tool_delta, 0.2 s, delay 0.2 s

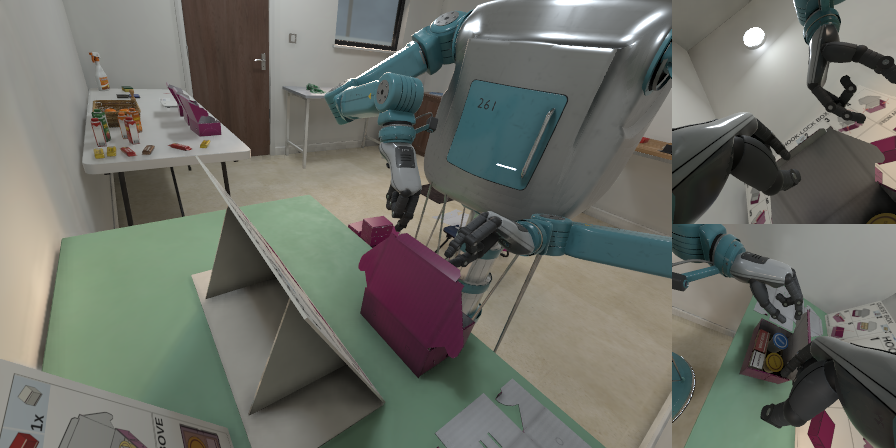R 147 283 534, -3 98 18, 15 19 -97, 32, tips 15 14 125, 15 79 125, 6 43 74. L 225 286 409, -78 53 -33, 46 84 28, 8, tips 15 -30 124, 15 -64 125, 7 -43 74. Base. Camera 465, 5 51 86, 99 -10 0

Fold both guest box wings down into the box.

R498509506491483491484t500510500i501490500m500500500 L504497501477490542504t500503500i500498500m500500500
